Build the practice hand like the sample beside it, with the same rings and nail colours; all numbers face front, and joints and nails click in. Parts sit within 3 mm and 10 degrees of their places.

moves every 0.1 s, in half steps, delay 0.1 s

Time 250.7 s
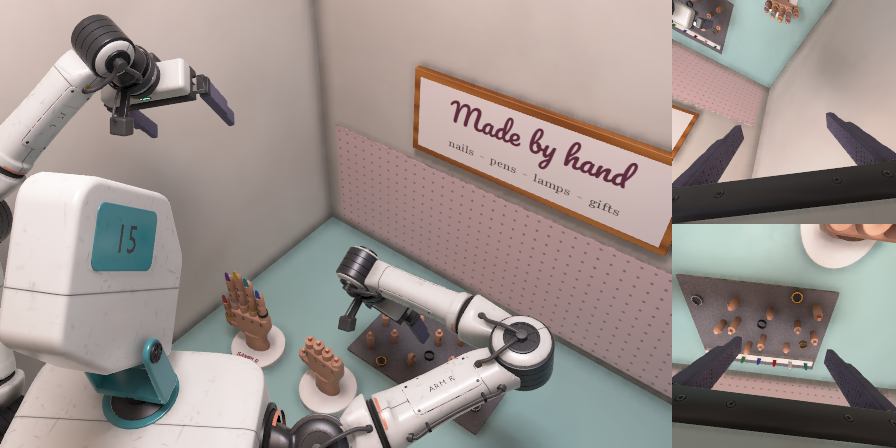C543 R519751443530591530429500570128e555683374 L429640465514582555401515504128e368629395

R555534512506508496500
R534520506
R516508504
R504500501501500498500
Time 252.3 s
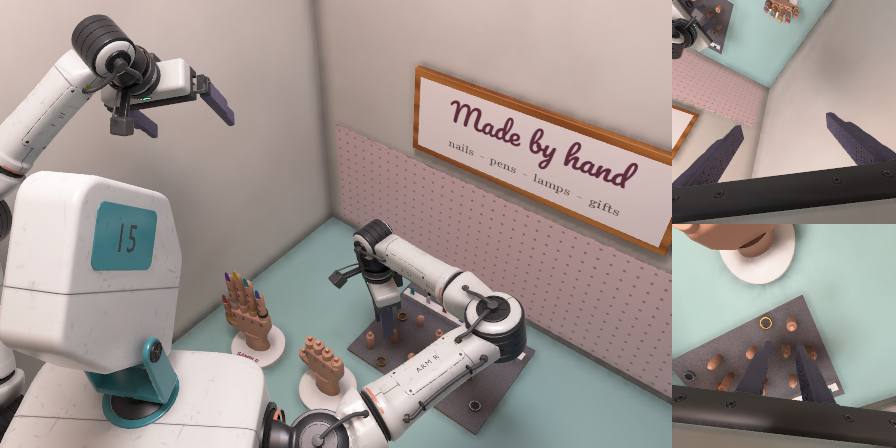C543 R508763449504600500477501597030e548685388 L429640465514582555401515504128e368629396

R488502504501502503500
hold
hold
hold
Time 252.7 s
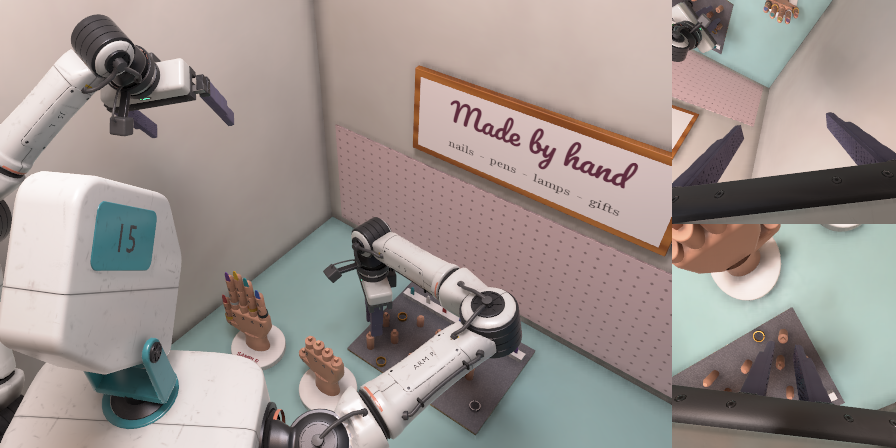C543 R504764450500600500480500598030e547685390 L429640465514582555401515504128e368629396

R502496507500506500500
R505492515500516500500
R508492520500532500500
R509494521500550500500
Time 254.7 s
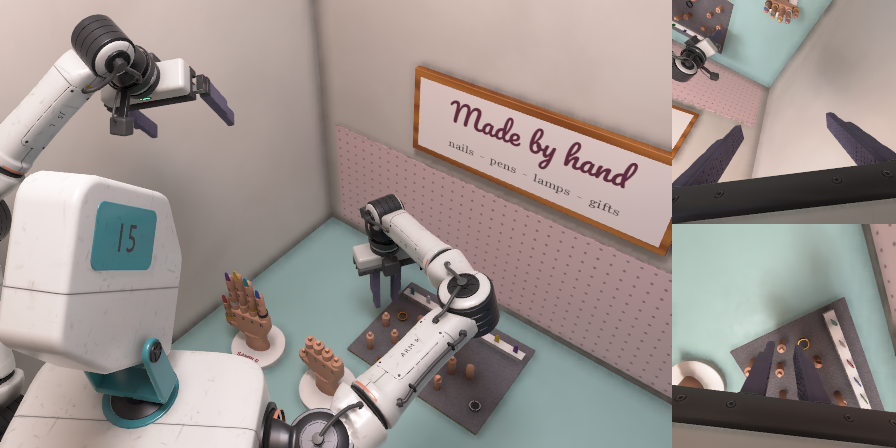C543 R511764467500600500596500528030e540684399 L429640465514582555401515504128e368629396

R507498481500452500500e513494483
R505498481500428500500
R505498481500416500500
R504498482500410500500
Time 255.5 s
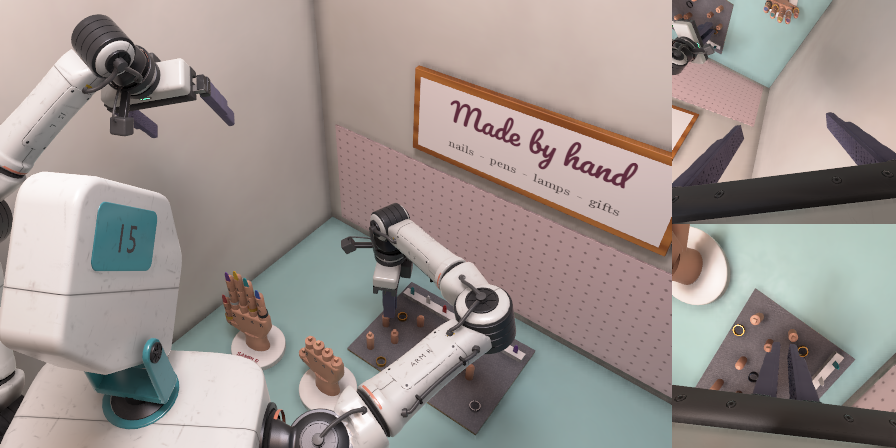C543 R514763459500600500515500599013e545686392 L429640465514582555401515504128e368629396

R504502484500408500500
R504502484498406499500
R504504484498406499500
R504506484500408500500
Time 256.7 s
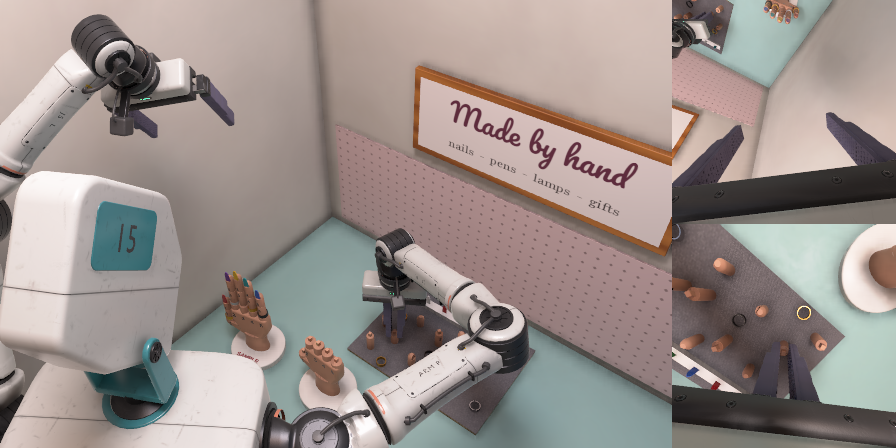C543 R515773451500600500401500515011e550690386 L429640465514582555401515504128e368629396

hold
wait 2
R500488500
R498470499500504500500
R491444497500518500500
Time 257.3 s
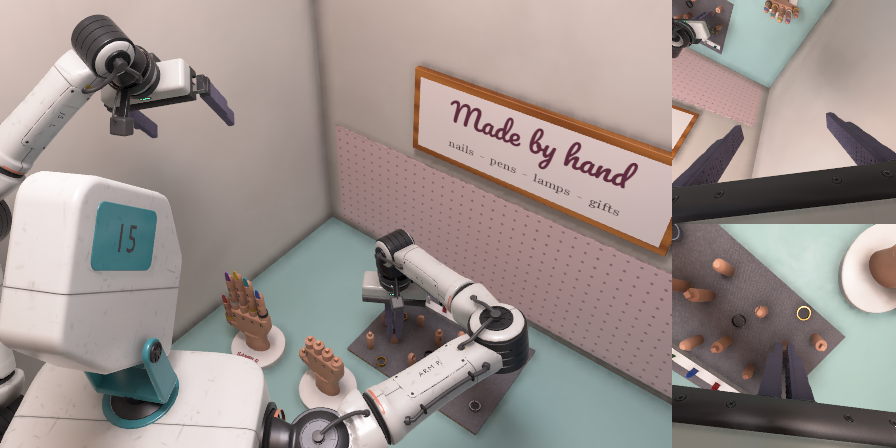C543 R515772451500600500401500515006e550690386 L429640465514582555401515504128e368629396

R481426493498536499500
R470424489497560501500
R462434486499578502500e493468502
R459442485500588500500e490464505
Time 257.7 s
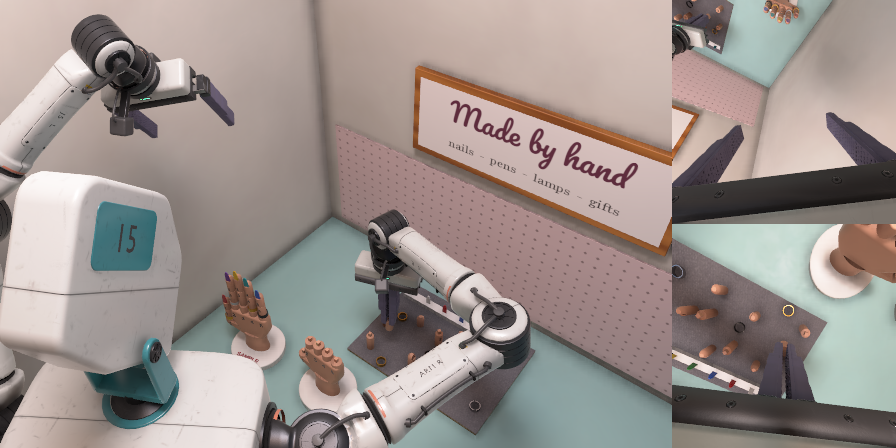C543 R511757450500600500410500543006e550685385 L429640465514582555401515504128e368629396

R456446482498592499500
R452450480500592500500 L500500500
R449454481500592500500
R448456479499592502500
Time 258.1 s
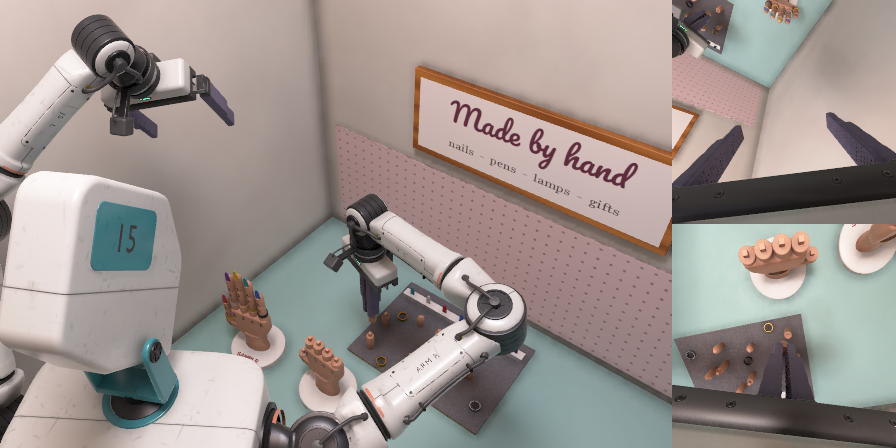C543 R501745446501600500457500590006e547678387 L429640465514582555401515504128e368629396

R444458477499592502500e479464511
R440462478500592500500e476460513
R436466477500588500500e474462514
R424468470499574502500e468462518
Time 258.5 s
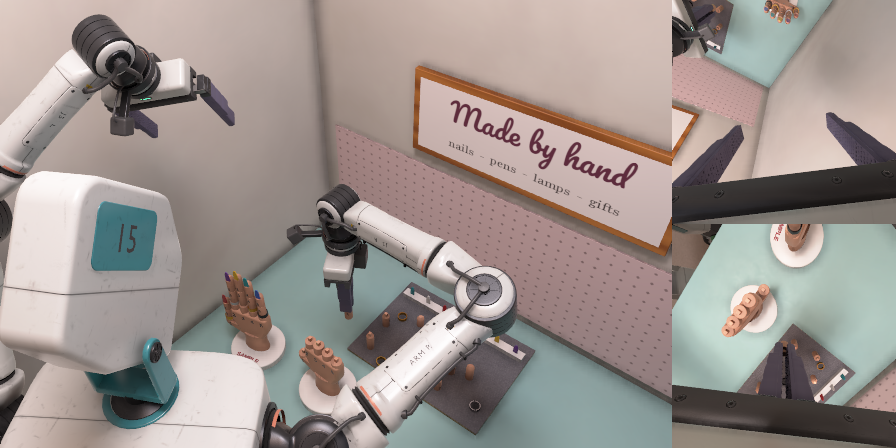C543 R489736441501600500526500596006e543671390 L429640465514582555401515504128e368629396

R412474466499556502500e459462523
R422494469500530500500
R441516476499510502500
R464528487
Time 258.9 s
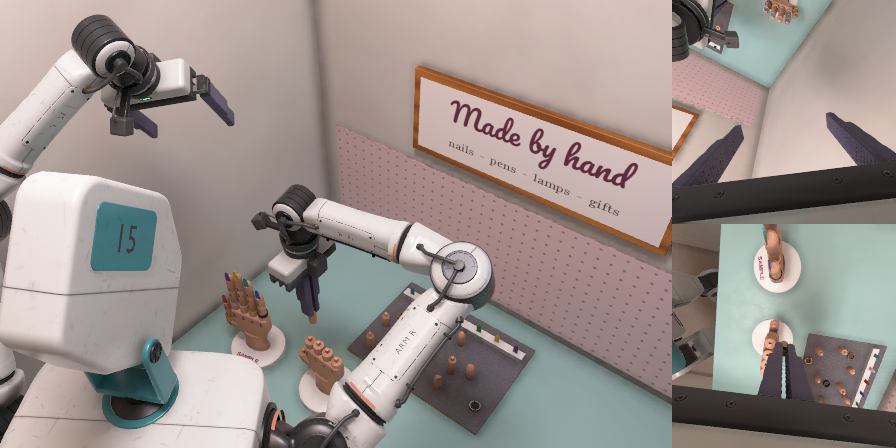C543 R471731435501600500563499577006e535663395 L429640465514582555401515504128e368629396

R485528494
R496516499500500500500
hold
hold
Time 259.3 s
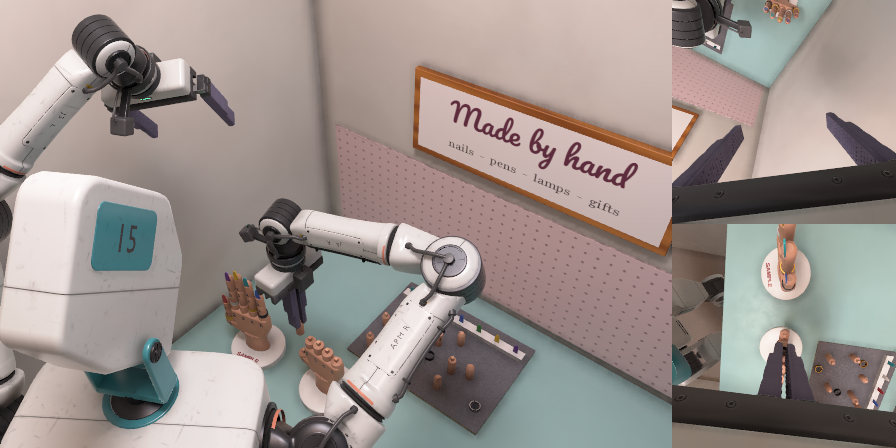C543 R466736433500600500564500577006e533664397 L429640465514582555401515504128e368629395

R502510501
R502522501
R499540502500502500500
R499552502500504500500
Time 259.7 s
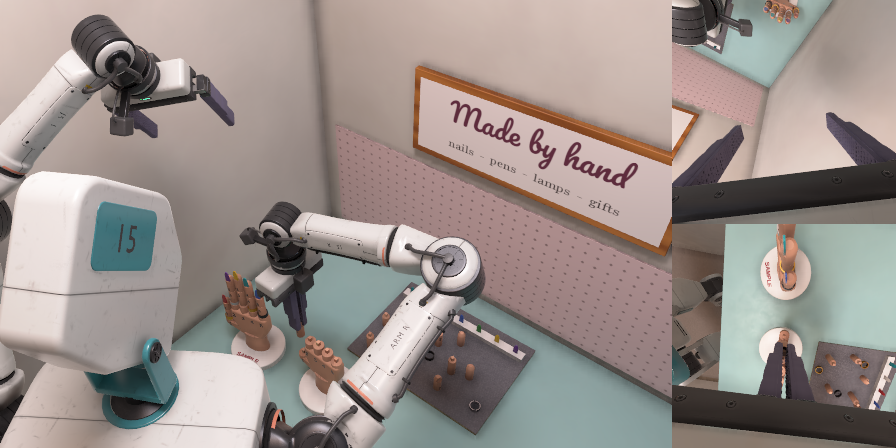C543 R467738433500600500564500577006e533665398 L429640465514582555401515504128e368629396

R501550503
R499538502e500510506
R500526500e499504504
R500516500
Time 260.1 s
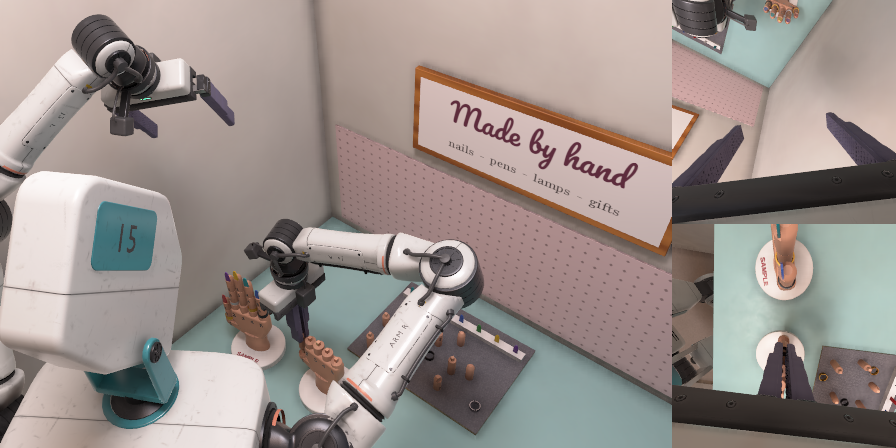C543 R466749433500600500566500575006e533669400 L429640465514582555401515504128e368629396

R500512500
R500514500
R500518500
R500522500
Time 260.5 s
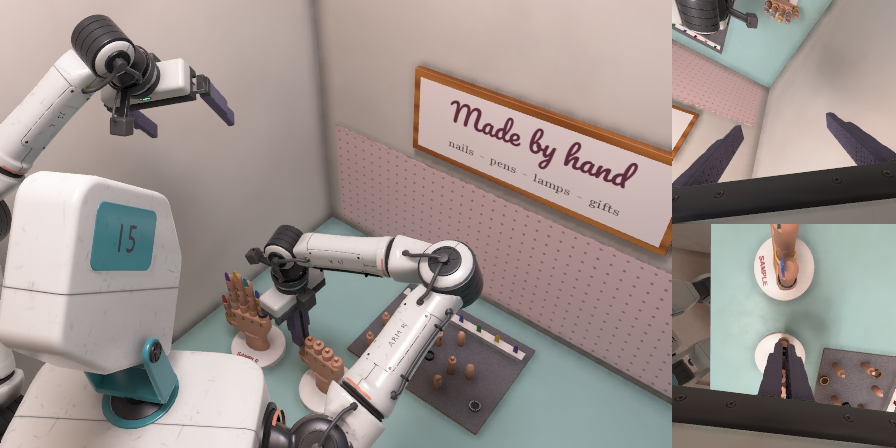C543 R466752433500600500566500575006e532669401 L429640465514582555401515504128e368629396

R500528500
R500528500
hold
hold
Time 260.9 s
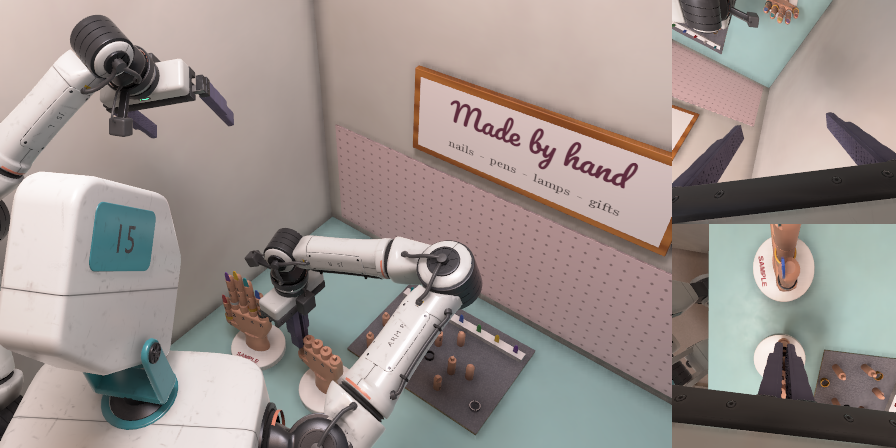C543 R466753434500600501566499576006e532670401 L429640464514582555401515504128e368629396

R503514497
R503504497
R503502497
hold
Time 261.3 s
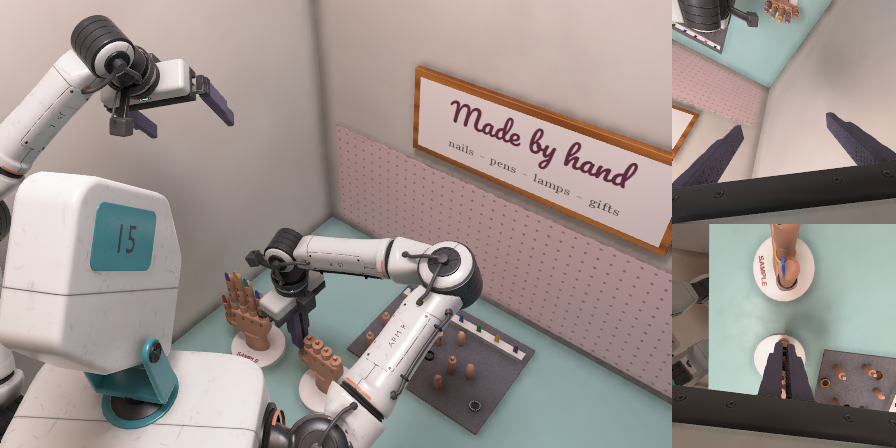C543 R466753433500600500566500575006e533670401 L429640465514582555401515504128e368629396

hold
R500504500500500500510
R500504500500500500508
hold
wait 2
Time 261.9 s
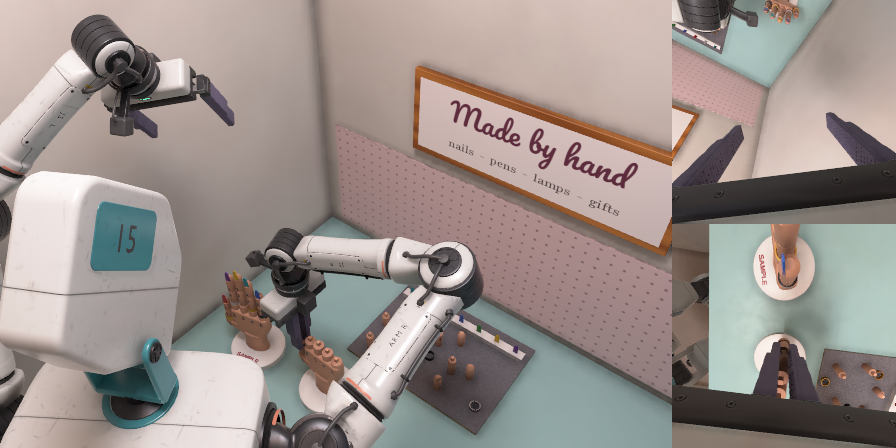C543 R467753433500600500566500576013e533670401 L429640465514582555401515504128e368629396

hold
R500496500
R500484500
R499460502
R499436502
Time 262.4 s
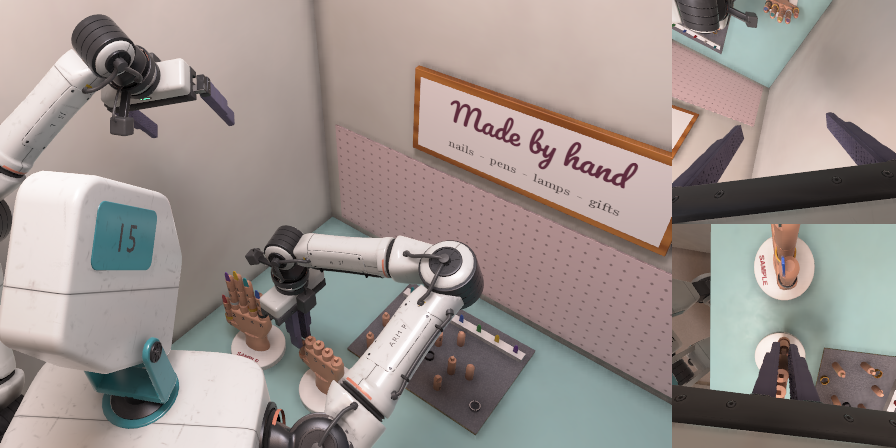C543 R467750433500600500566500575014e533670401 L429640465514582555401515504128e368629396

R509434503500504500514
R526448512500510500500e510480478
R547472522498526499500e518490475
R569496532498550499500
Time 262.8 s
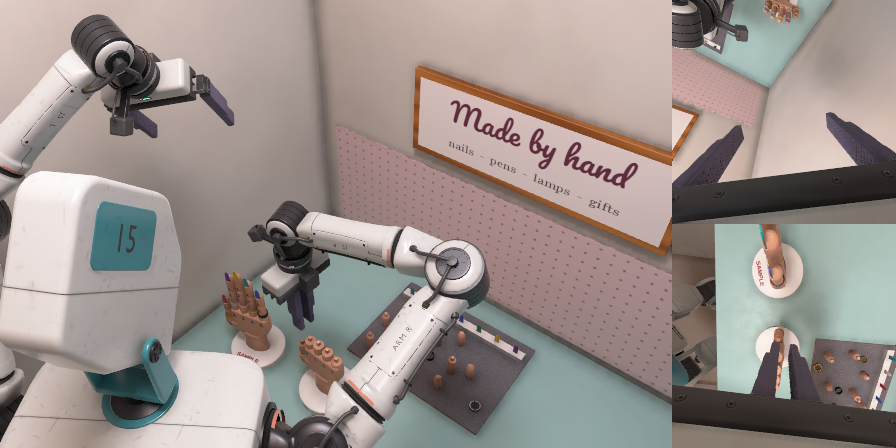C543 R470738435500600500570500571026e534665397 L429640465514582555401515504128e368629396

R578512537500570500500
R576522536500584500500
R572530535501590498500
R570534534501590498500e516510485
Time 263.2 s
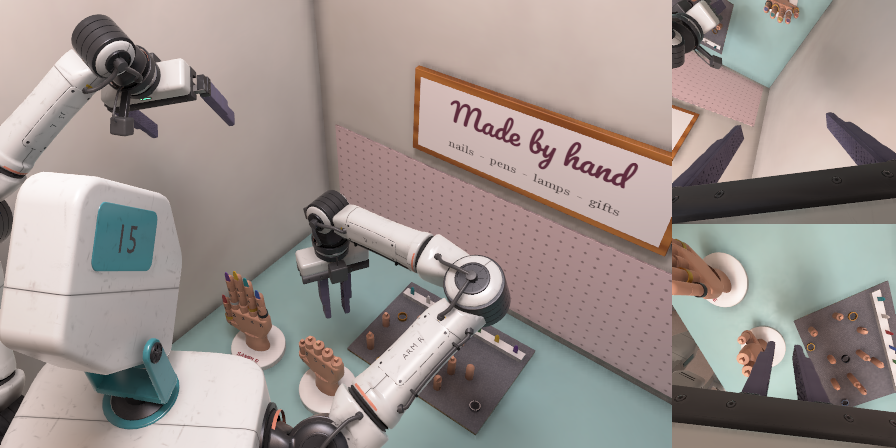C543 R487741443499600500598501522028e540668391 L429640465514582555401515504128e369629395

R569534534501590498500e513508488
R567534533501590498500e512512491
R567538531500590500500e511514493
R569538532501590498500
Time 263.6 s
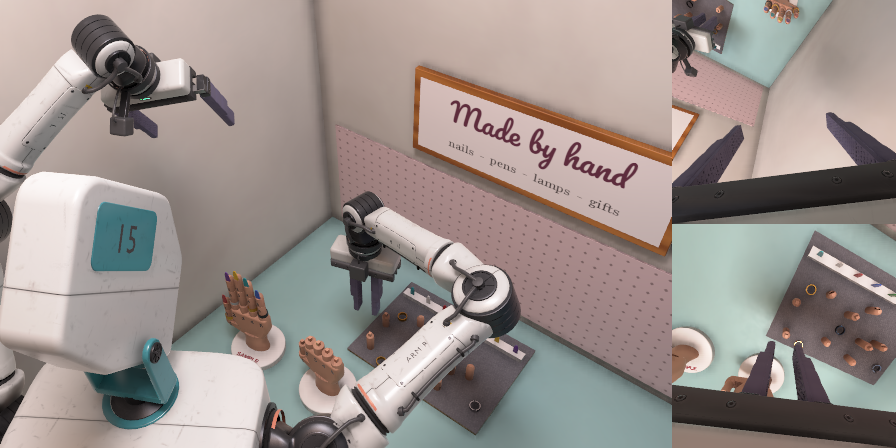C543 R503749450500600499589500454028e544671388 L429640465514582555401515504128e368629395

R570538534501590498500
R572540535501590498500e509532503
R573540533501578498500
R573540533501558498500
